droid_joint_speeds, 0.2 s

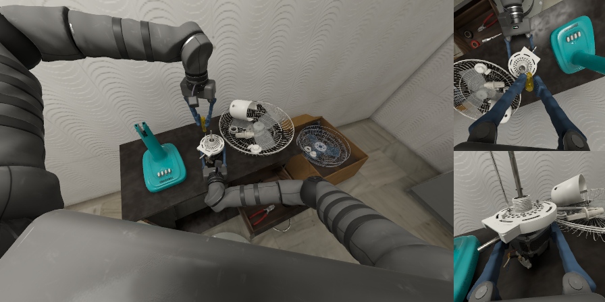R joints 47 4 -108 90 -11 -98 -44, 508 149 344, 95 29 -11, 29 -96 -2, 92. L joints 112 38 -112 106 -104 95 -146, 498 169 537, -1 2 -100, 2 100 2, 13. Camera 91 12 942, 57 9 -81, 16 -99 0

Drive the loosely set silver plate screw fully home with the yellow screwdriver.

[0.00, 0.00, 0.00, 0.00, 0.00, 0.00, 0.00, 0.33, 0.01, -0.02, 0.03, -0.02, 0.00, 0.07, 0.39, 1.00]
